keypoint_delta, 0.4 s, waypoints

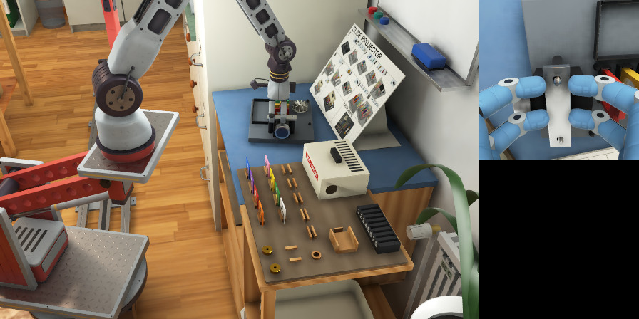R 117 845 1328, 0 100 1, 9 -1 100, 19, tips 18 -19 129, 18 16 130, -18 17 130, -18 -18 130. Base. Camera 924, -1 61 79, 100 1 0

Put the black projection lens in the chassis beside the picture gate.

R500501500500499496501499505t500497500i500502500m500502500r500498500 B500500500
